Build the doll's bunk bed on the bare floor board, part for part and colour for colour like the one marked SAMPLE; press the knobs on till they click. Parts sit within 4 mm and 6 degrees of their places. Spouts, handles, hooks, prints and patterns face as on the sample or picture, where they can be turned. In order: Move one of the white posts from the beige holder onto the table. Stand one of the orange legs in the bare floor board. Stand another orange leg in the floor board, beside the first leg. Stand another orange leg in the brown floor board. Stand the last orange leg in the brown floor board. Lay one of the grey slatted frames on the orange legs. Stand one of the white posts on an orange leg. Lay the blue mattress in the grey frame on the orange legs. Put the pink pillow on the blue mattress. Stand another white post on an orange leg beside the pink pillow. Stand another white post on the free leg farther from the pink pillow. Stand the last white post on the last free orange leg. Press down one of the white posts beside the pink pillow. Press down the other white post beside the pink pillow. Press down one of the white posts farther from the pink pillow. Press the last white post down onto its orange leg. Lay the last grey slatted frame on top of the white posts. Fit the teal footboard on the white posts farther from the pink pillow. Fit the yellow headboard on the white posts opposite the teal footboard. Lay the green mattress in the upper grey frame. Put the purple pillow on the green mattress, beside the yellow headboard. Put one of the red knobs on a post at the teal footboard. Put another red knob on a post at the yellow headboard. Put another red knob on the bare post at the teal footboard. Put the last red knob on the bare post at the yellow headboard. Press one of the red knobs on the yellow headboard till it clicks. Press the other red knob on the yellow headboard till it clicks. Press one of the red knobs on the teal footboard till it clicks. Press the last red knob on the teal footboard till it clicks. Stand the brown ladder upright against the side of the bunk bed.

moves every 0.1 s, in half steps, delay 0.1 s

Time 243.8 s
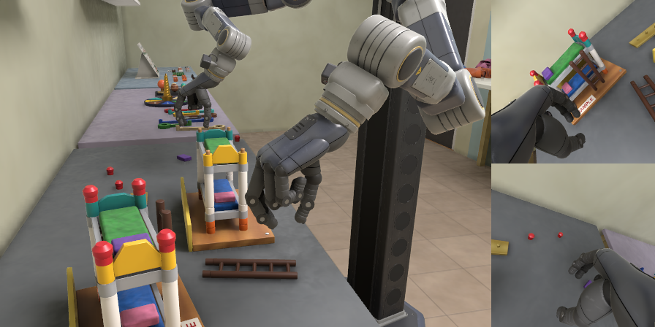C518 R463566536499600499409500542056t515512625i524582625m506583625r490540566l479539560e465493594 L511561377500600500599500516025t515473624i523433626m507433625r490460566l479461559e587534431

R469532603500528500500e533498581
R469532603500526500500e537496577
R470532601500526500500e536490568
R469532600500526500500
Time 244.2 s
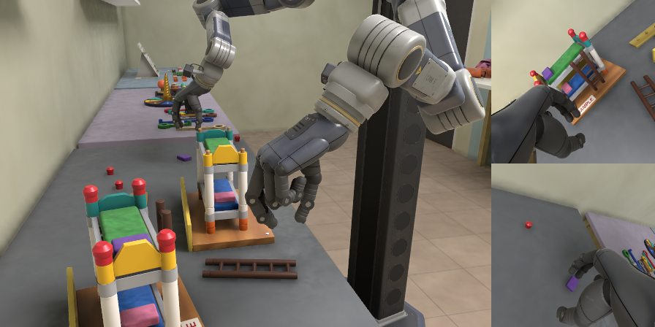C518 R456573558500600499419500559056t515512625i524582625m506583625r490540566l479539560e472492612 L511561377500600500599500516025t515473624i523433626m507433625r490460566l479461559e587534431

R471540591500524500500 L502498501
R476552580501520498500e528512532
R483562559501516498500e517522514
R490566536500510500500
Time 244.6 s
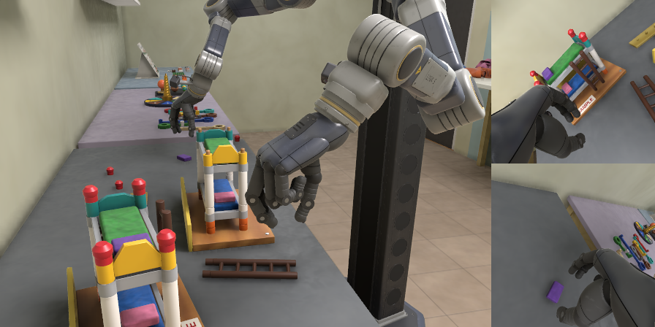C518 R449585578501600499431501572056t515512625i524582625m506583625r490540566l479539560e481494624 L511561377500600500599500516025t515473624i523433626m507433625r490460566l479461559e587534431

R496558517e514546499
R499544507e518548500
R502524501e514534499
Re504512498
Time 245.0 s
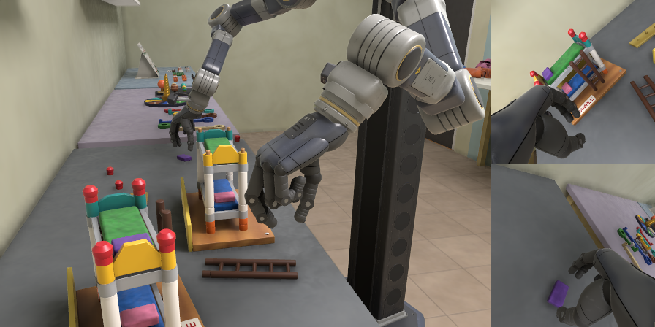C518 R449595580501600499432501574056t515512625i524582625m506583625r490540566l479539560e484502625 L511561377500600500599500516025t515473624i523433626m507433625r490460566l479461559e587534431

R502498501
hold
R502500501
R501508498502500501500
R501518498
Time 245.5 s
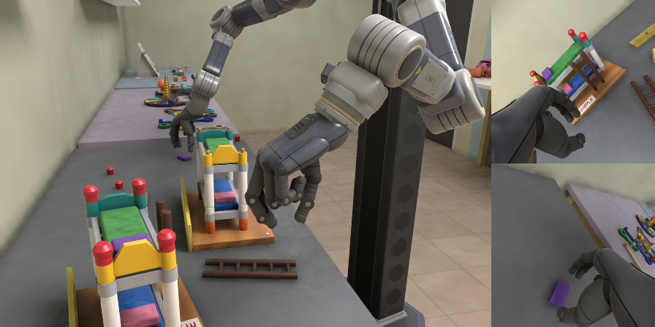C518 R449596581500600499432501574056t515512625i524582625m506583625r490540566l479539560e484503625 L511561377500600500599500516025t515473624i523433626m507433625r490460566l479461559e587534431

R501524498
R501526498
R501522498
R503518500e507520495
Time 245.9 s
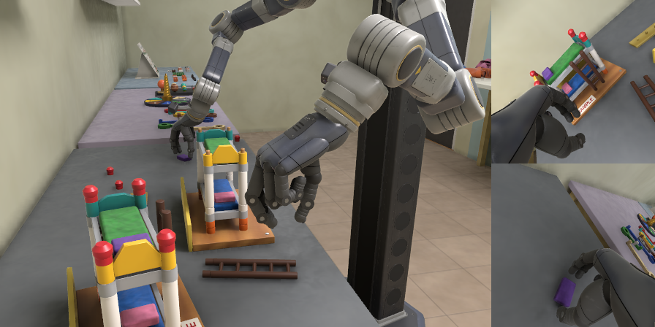C518 R449601580500600500432500574056t515512625i524582625m506583625r490540566l479539560e484506623 L511561377500600500599500516025t515473624i523433626m507433625r490460566l479461559e587534431

Re508514499
hold
hold
R502500501t500504500i500496500m500496500
Rt500505500i500495500m500495500
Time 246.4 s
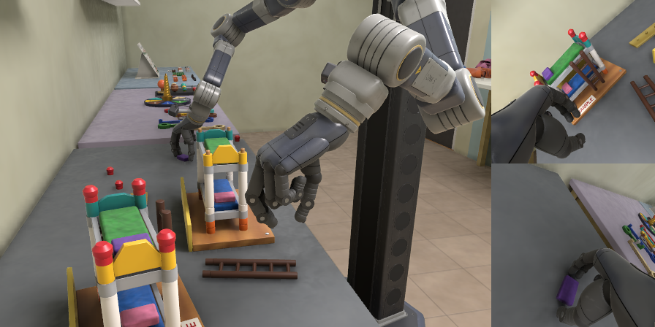C518 R449603580500600500432500574056t515512625i524582625m506583625r490540566l479539560e486509622 L511561377500600500599500516025t515473624i523433626m507433625r490460566l479461559e587534431

Ri500495500m500495500
Rt500504500i500495500m500495500
Rt500504500i500495500m500495500
Rt500504500i500495500m500495500
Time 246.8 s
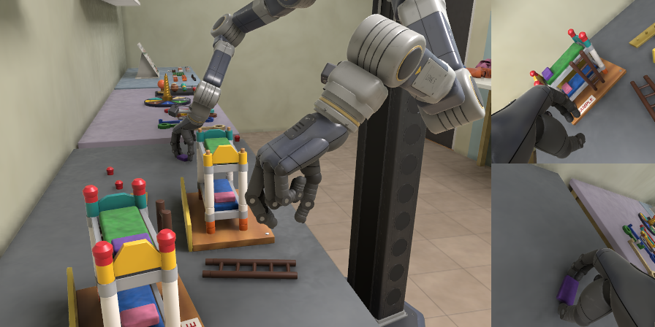C518 R449603580500600500432500574044t516517625i524576625m506576625r490540566l479539560e486509622 L511561377500600500599500516025t515473624i523433626m507433625r490460566l479461559e587534431

Rt499500500i500495500m500495500
Rt500503499i500499499m500499499
Rt500508499i500498500m500498499r500500498l500500498
Rt501514497i499497499m500497498r500500497l501500497
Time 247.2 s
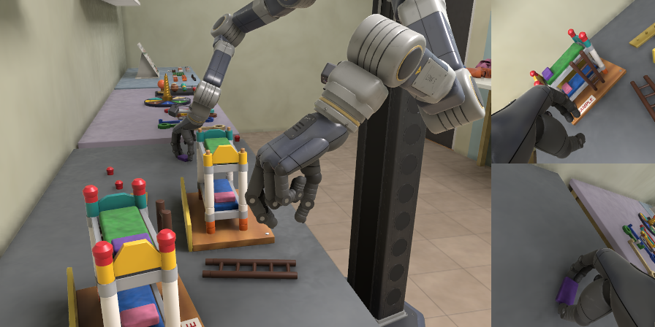C518 R449603580500600500432500574042t515516625i524573625m506573626r490540566l479539560e486509622 L511561377500600500599500516025t515473624i523433626m507433625r490460566l479461559e587534431

R502496501t501513498m500495499
R502482501i499493499m500493499r500500497l501501497
R500462500r500500497
R503436497l500500498
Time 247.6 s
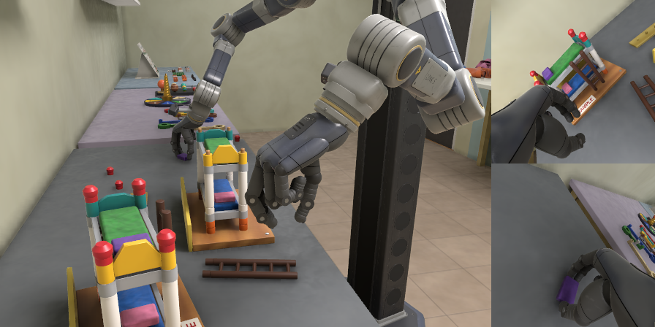C518 R449600580500600500432500574040t515519624i523574625m506574625r490540562l479540556e486507624 L511561377500600500599500516025t515473624i523433626m507433625r490460566l479461559e587534431

R505412491500498500500r500500497l500500498e491454516
R509400481500494500500e486448509
R511400469500492500500r500501497l500501498e485452503
R514406456500490500500e479462490
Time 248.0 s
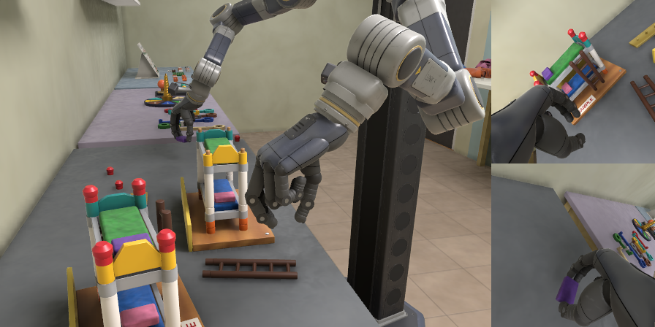C518 R450581577500600500430500572039t515519624i523573625m507573626r490540559l479540554e484496627 L511561377500600500599500516025t515473624i523433626m507433625r490460566l479461559e587534431

R520414443500486500500r500501498l500501498e471468478
R523424430500484500500
R525436419500482500500
R528450410500480500500r500501499l500501499e453496435
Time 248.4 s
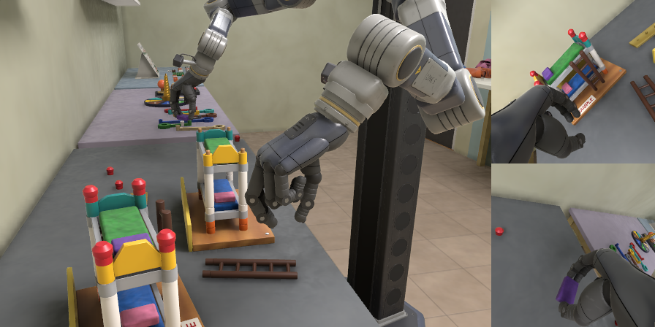C518 R454563564499600500423499564039t515519624i523573625m507573626r490541557l478541552e477492619 L511561377500600500599500516025t515473624i523433626m507433625r490460566l479461559e587534431

R530462404500478500500e452500421
R531474403500476500500e452492408
R533482401500476500500e455480400
R532486398500476500500e460468391
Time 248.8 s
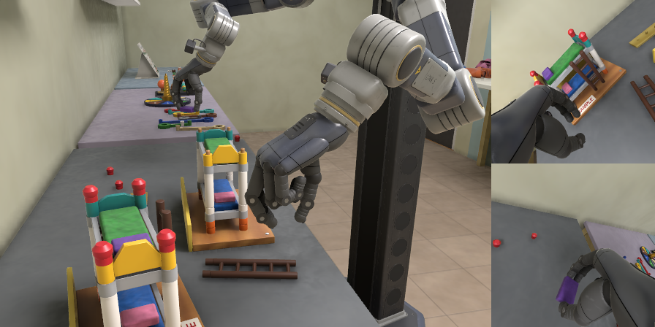C518 R460556543499600500413499550039t515519624i523573625m507573626r490542556l478542551e466490600 L511561377500600500599500516025t515473624i523433626m507433625r490460566l479461559e587534431

R532490398498476499500e471466390
R531490400498476499500e483484401
R531490400498476499500e494500403
R533490401500476500500e500502405
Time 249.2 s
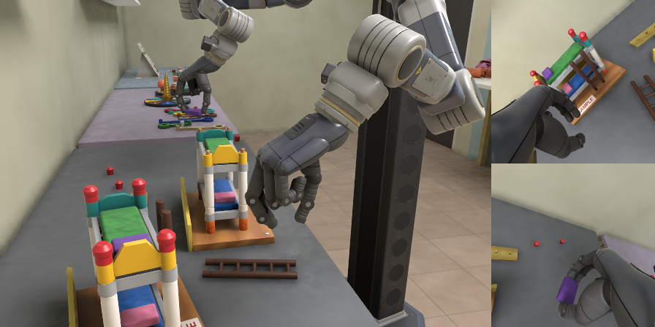C518 R467553520500600501406499533039t515519624i523573625m507573626r490542556l478542551e462486577 L511561377500600500599500516025t515473624i523433626m507433625r490460566l479461559e587534431

R533490401500476500500e506500407
R531490400497476500500e512498413
R531488400497476500500e518498415
R531488400500476500500e522496416
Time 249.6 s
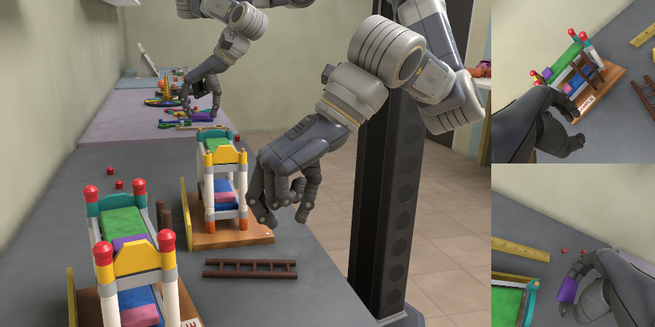C518 R473552500500600501402500518039t515519624i523573625m507573626r490542556l478542551e463485562 L511561377500600500599500516025t515473624i523433626m507433625r490460566l479461559e587534431

R533490401500476500500e527496420
R533490401497476500500e530492426
R531490403497476500500
R530490404498476499500
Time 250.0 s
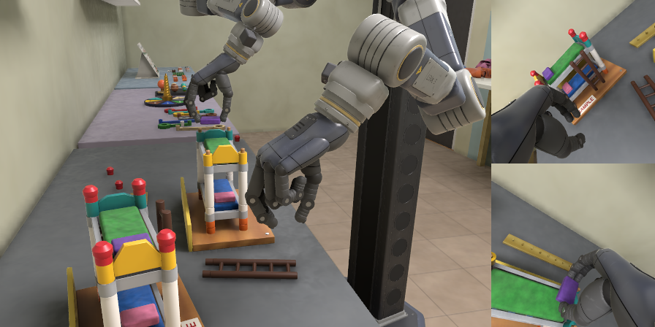C518 R480550478500600501400500500039t515519624i523573625m507573626r490542556l478542551e469484544 L511561377500600500599500516025t515473624i523433626m507433625r490460566l479461559e587534431

R528494410498478499500
R522516432499484502500
R515534455499488502500
R508542478
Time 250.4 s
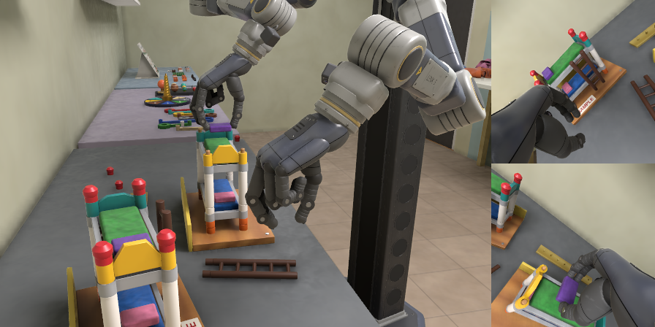C518 R486551457500600501401500484039t515519624i523573625m507573626r490542556l478542551e478487530 L511561377500600500599500516025t515473624i523433626m507433625r490460566l479461559e587534431

R502538494497498500500
R500526503
R499510504
R500502503
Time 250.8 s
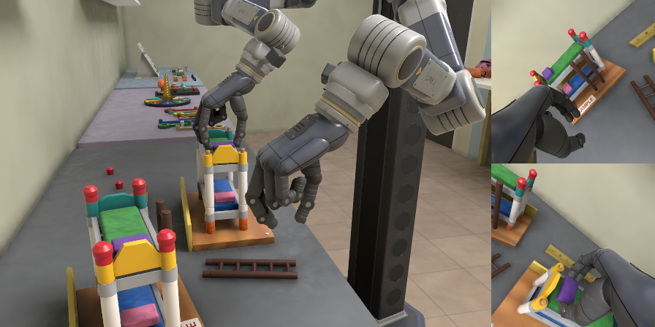C518 R487558455500600500402500482039t515519624i523573625m507573626r490542556l478542551e480490529 L511561377500600500599500516025t515473624i523433626m507433625r490460566l479461559e587534431

hold
hold
R502500504502500501500
R503502505502502501500
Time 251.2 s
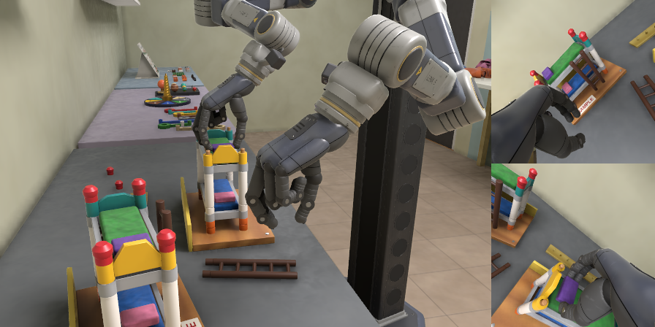C518 R487558455499600501402499482039t515519624i523573625m507573626r490542556l478542551e480490529 L511561377500600500599500516025t515473624i523433626m507433625r490460566l479461559e587534431

R503506505502502501500
R502508504t501509499i500495499m499495498r500501500
Rt500503500i500498500m500498500
Rt500499500i500501500m500501500r500499500
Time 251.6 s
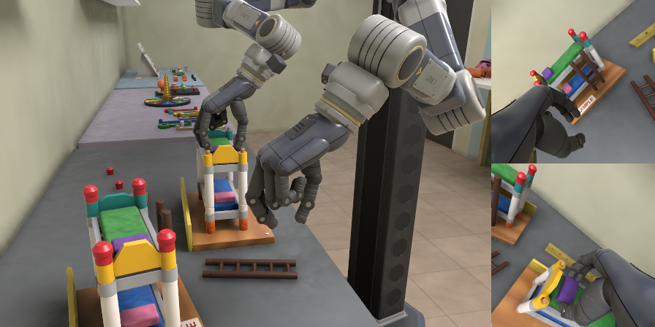C518 R487560456499600501402499483040t516518624i524573625m506573625r490542556l478542551e480491529 L511561377500600500599500516025t515473624i523433626m507433625r490460566l479461559e587534431

Rt500498500i500503500m500503500r500499500
Rt500497500i500504500m500504500
Rt500496500i500505500m500504500
Ri500505500m500505500r500500503l501498502
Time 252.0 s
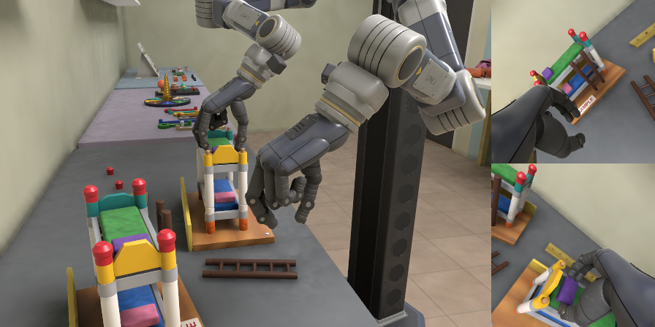C518 R487560456499600501402499483047t515515625i524577626m506577626r490542556l478542551e480491529 L511561377500600500599500516025t515473624i523433626m507433625r490460566l479461559e587534431

Ri500503500r500499504l500499503
Rr500499508l501498506
Rl500499503
R502496501
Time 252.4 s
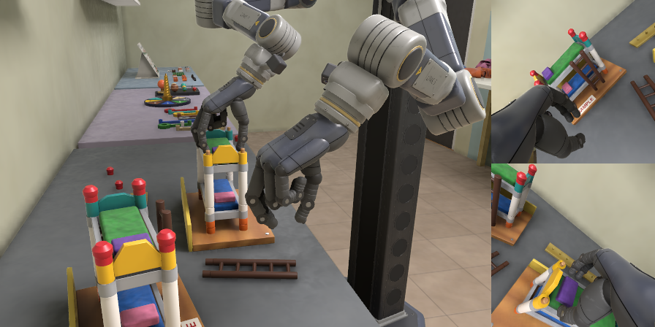C518 R487560456499600501402499483052t515513625i524580626m506581626r491540562l478540555e480491529 L511561377500600500599500516025t515473624i523433626m507433625r490460566l479461559e587534431

R500480503r500500502l500500502
R499464504t500505500i500496500m500495500r500500502l501499504
R488458514500498500500t500510500i500495500m500490500
R476466524501496498500t500505500i500495500m500494500e475478529
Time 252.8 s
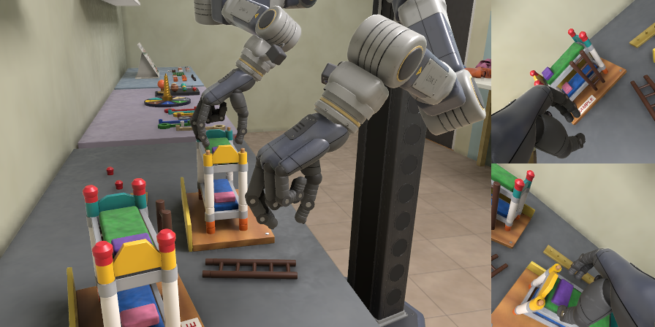C518 R487555456499600501402499482049t515515625i524579626m506579626r490540566l479539559e480489529 L511561377500600500599500516025t515473624i523433626m507433625r490460566l479461559e587534431

R453488542500494500500t500504500i500495500m500494500e464484548
R437512557500492500500t500503500i500494500e455498570
R425526568500490500500t500504499i500498499m500497499r500500499l500500499e455506583
R421530569498488499500t500502500i500498500m500499500r499500500l500501500e458506591
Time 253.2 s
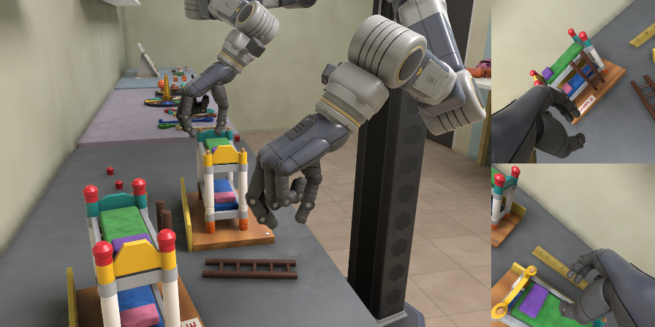C518 R473555467499600501403499476034t515522624i524571625m506571625r490540566l479539560e470487544 L511561377500600500599500516025t515473624i523433626m507433625r490460566l479461559e587534431

R420532571498488499500t500503499i500498499m500498499e465504592
R422530572500488500500t500506499i500495500m500496499r500500498l500501499e473504593
R420530571500488500500t500501500i500499500m500499500r501500500l500499500e480504594
R420530571500488500500t499499501m500501501r501500500l500499500e486502589
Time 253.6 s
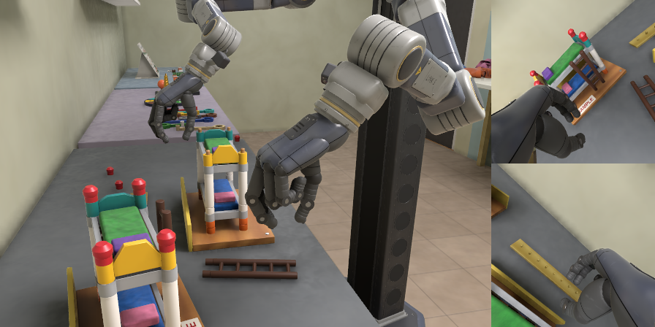C518 R456562482500600501406500467026t516527624i524568625m506568624r490540565l479540559e463488564 L511561377500600500599500516025t515473624i523433626m507433625r490460566l479461559e587534431

R420530571500488500500r500500501e493504584
R420530571500488500500m500502500e498506578
R420530571499488502500t500499500e502504571
R420530571499490502500e505500565
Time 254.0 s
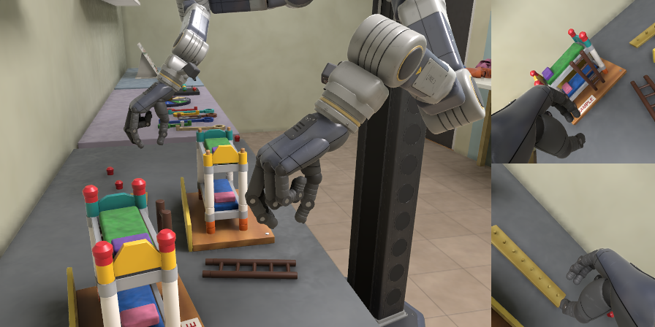C518 R438569497500600501409500458031t515524625i524570625m506570625r490540566l479539559e463488582 L511561377500600500599500516025t515473624i523433626m507433625r490460566l479461559e587534431

R420530571498490499500e507502556
R420530571498488499500e508504546
R427540566500488500500e508508533
R435550557500490500500e507516517
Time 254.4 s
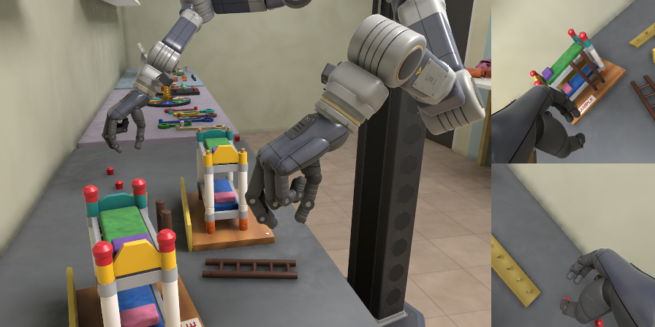C518 R420577512500600501413500451032t515523625i524570625m506571625r490540566l479539559e464489592 L511561377500600500599500516025t515473624i523433626m507433625r490460566l479461559e587534431

R453560542499494502500e504530498
R471566528499496502500
R488560514
R496544505
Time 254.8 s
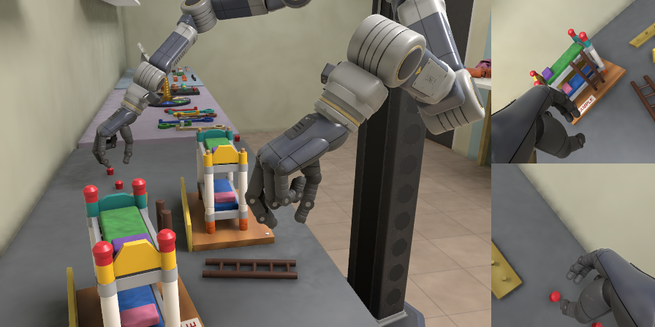C518 R413590518500600500415500448032t515523625i524570625m506571625r490540566l479539559e465496591 L511561377500600500599500516025t515473624i523433626m507433625r490460566l479461559e587534431

R502524501
hold
hold
hold
R504508501
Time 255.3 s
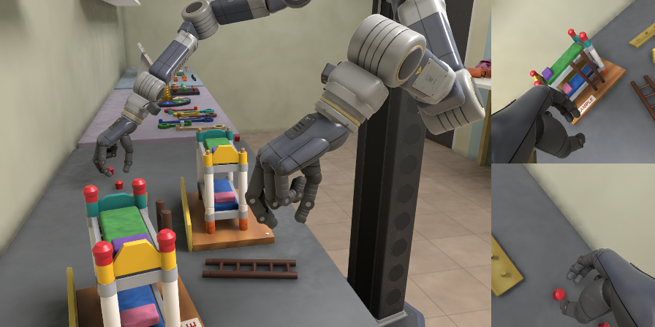C518 R413593518500600500415500448032t515523625i524570625m506571625r490540566l479539559e466499591 L511561377500600500599500516025t515473624i523433626m507433625r490460566l479461559e587534431

R506518502500502500500
R506526502
R504528501
R502524501
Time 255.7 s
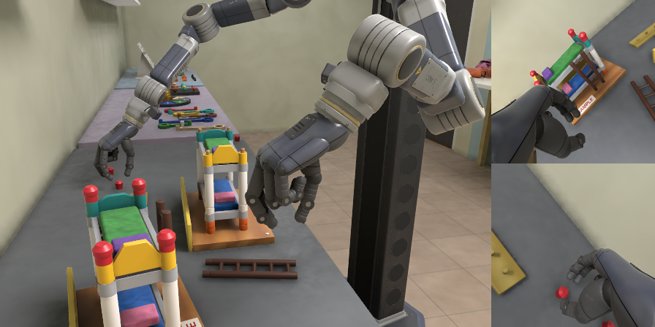C518 R413597518500600500414500448032t515523625i524570625m506571625r490540566l479539559e467502590 L511561377500600500599500516025t515473624i523433626m507433625r490460566l479461559e587534431

R502518501
R502510501
hold
hold
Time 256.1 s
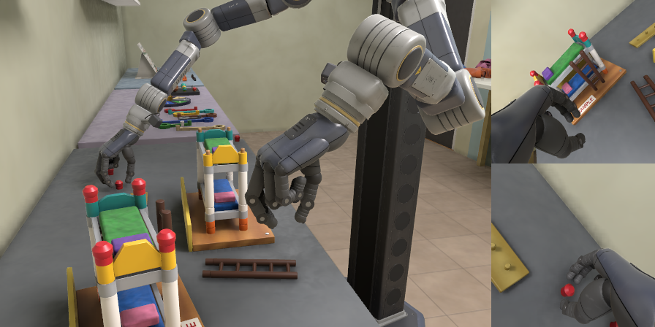C518 R413602518500600500414500448032t515523625i524570625m506571625r490540566l479539559e467505588 L511561377500600500599500516025t515473624i523433626m507433625r490460566l479461559e587534431

Rt500505500i500497500m500496500
Rt500512500i500489500m500488500
Ri500489500
Rt500505499i500498500m500499500
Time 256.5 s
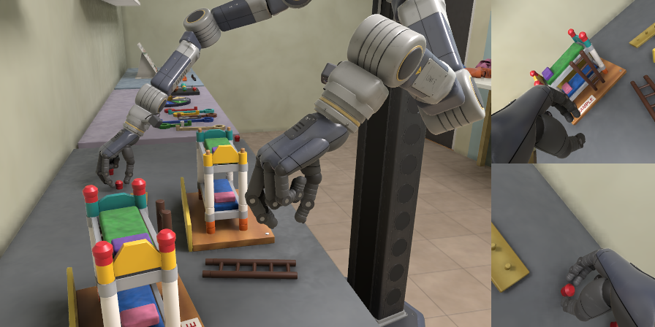C518 R413601518500600500414500448016t515531625i524562626m506562626r490540566l479539559e467505588 L511561377500600500599500516025t515473624i523433626m507433625r490460566l479461559e587534431

Rt501507497i499499499m500499498r500500497l501501498
hold
R502496501t501507499i499495499m500495499l501500497
R503482500t500506499r500500497l500500497e494482500
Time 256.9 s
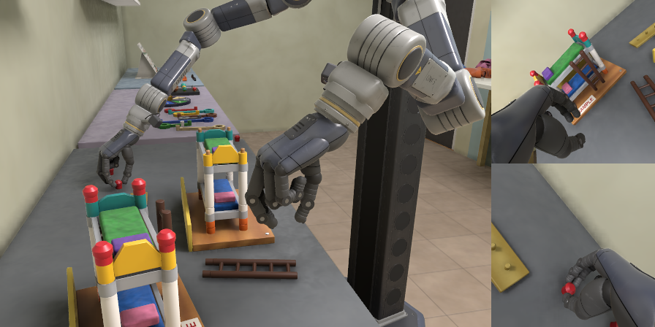C518 R413601518500600500414500448015t515533624i523563625m506563625r490540563l479539557e467505588 L511561377500600500599500516025t515473624i523433626m507433625r490460566l479461559e587534431

R504462501
R514436496500496500500r500500497l500500498
R525416490500492500500r500500497l500501498
R543412481500486500500e492442522
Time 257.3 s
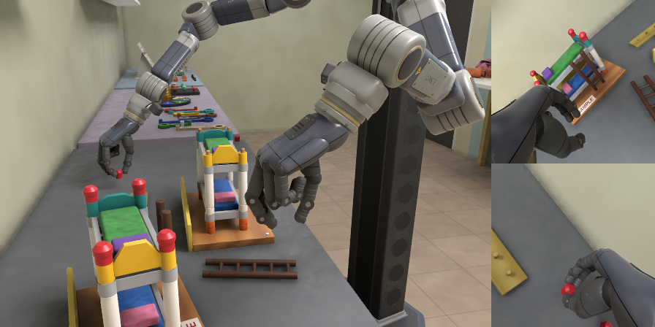C518 R415591517500600500415500447015t515533624i523562625m506562625r490540561l479539555e466499591 L511561377500600500599500516025t515473624i523433626m507433625r490460566l479461559e587534431

R562422474500482500500e493440515
R576432468500478500500r499501499l500501499
R581440464501476498500
R584444461501474498500
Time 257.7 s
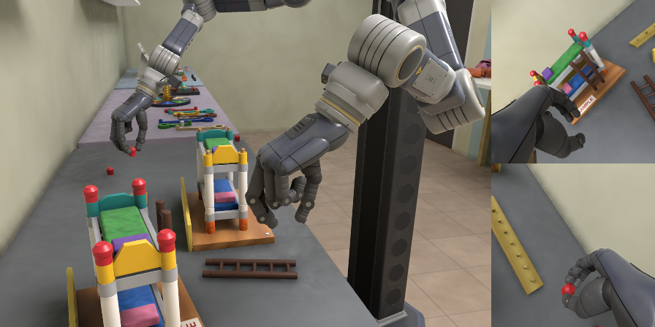C518 R431573510500600500425500434015t515532624i523562625m506562625r490541558l478541553e465485596 L511561377500600500599500516025t515473624i523433626m507433625r490460566l479461559e587534431

R584444459498474499500r500501499l500500499e495462490
R582444460498474499500e493460486
R584444461500474500500e494460482 Le500498497
R584444461500476500500e496460478
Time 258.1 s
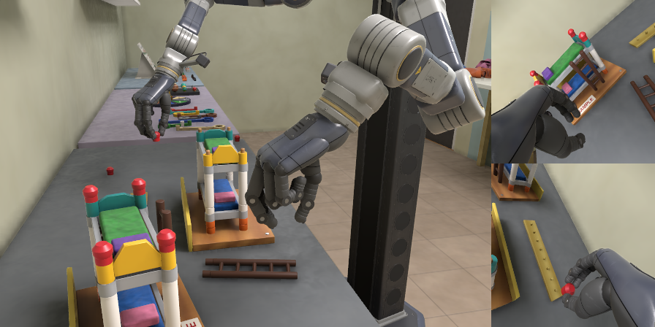C518 R448561501499600500440500420015t515532624i523562625m506562625r490542558l478541552e464477594 L511561377500600500599500516025t515473624i523433626m507433625r490460566l479461559e587534431

R584444461501476498500
R580444463501476498500
R574450466498476499500
R560460473498480499500
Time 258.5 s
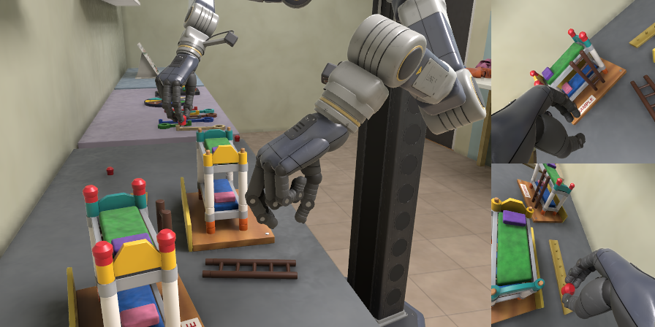C518 R465549493500600500455500411015t515532624i523562625m506562625r490542558l478541552e463469589 L511561377500600500599500516025t515473624i523433626m507433625r490460566l479461559e587534431

R545474481500486500500e499480480
R525494493e499492483
R511510499498498499500
R502514501
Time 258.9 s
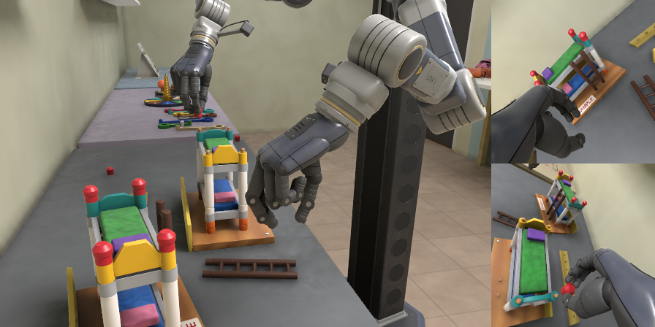C518 R472547490499600500461500408015t515532624i523562625m506562625r490542558l478541552e463467586 L511561377500600500599500516025t515473624i523433626m507433625r490460566l479461559e587534431

R500508503
R502502501500500500500
hold
hold
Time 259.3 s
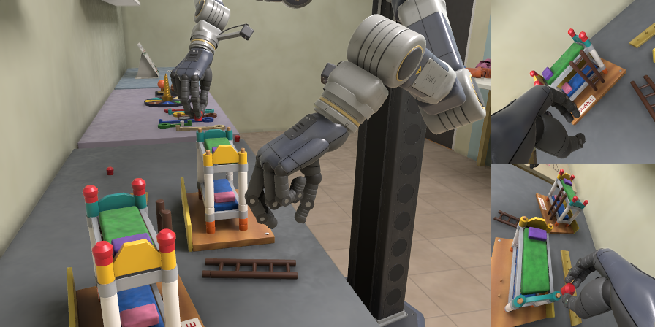C518 R472549490500600500461500408015t515532624i523562625m506562625r490542558l478541552e463469586 L511561377500600500599500516025t515473624i523433626m507433625r490460566l479461559e587534431

hold
R500506506499500502500
R502512507497500503500
R503516508496500505500
R503516508496500505500t499506498i500497499r500501500
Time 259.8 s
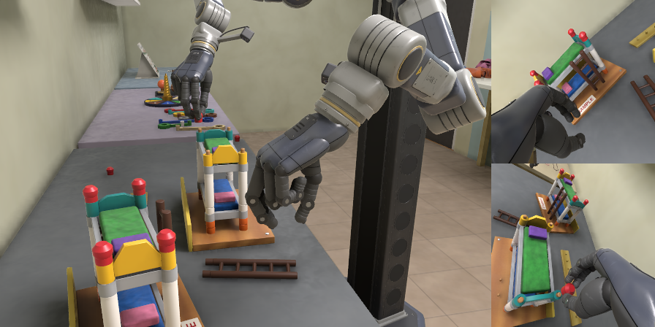C518 R472550490499600499461498408015t515532624i523562625m506562625r490542558l478541552e463472587 L511561377500600500599500516025t515473624i523433626m507433625r490460566l479461559e587534431

R503514505
R503512503
R502514501
R502514501
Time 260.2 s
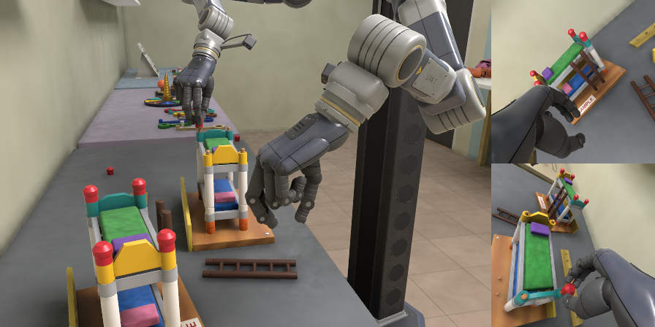C518 R472554491497600498461497408015t514532624i524562625m506562625r490543558l478541552e463475587 L511561377500600500599500516025t515473624i523433626m507433625r490460566l479461559e587534431

R500508503
hold
hold
R503500503
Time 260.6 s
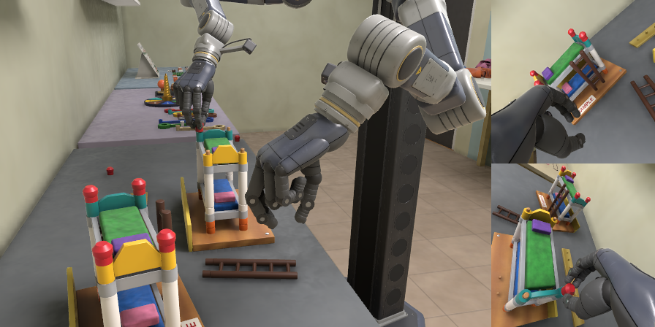C518 R472555491497600498461497408015t514532624i524562625m506562625r490543558l478541552e463476587 L511561377500600500599500516025t515473624i523433626m507433625r490460566l479461559e587534431

hold
Rt501505499i500498499
Rt500502500i500499500m500499500
Rt500499500i500501500m500501500
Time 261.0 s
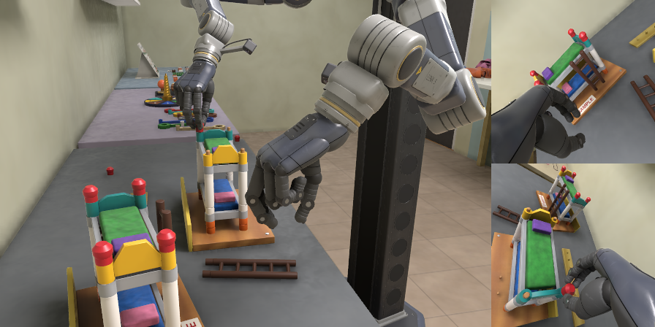C518 R472555491497600498461497408015t514532624i524562625m506562625r490543558l478541552e463477587 L511561377500600500599500516025t515473624i523433626m507433625r490460566l479461559e587534431

Rt500498500i500502500m500502500
Rt500497500i500504500m500504500
Rt500496500i500505500m500505500
Rt500496500r500498503l500499503
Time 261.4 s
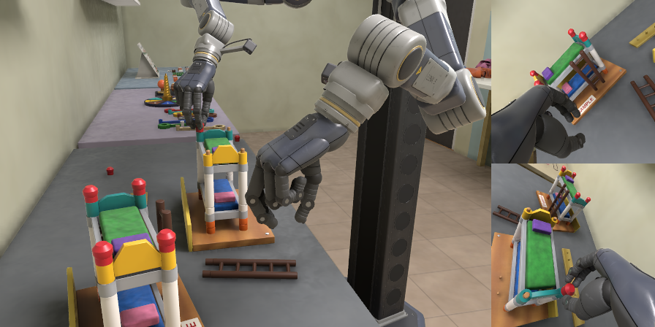C518 R472555491497600498461497408020t514529624i524564625m507565626r490543558l478541552e463477587 L511561377500600500599500516025t515473624i523433626m507433625r490460566l479461559e587534431

Rt501497500i500503500r500498504
Rt501498500r500499503
Rr500500502l500500502
R502496501r500500502e500490494
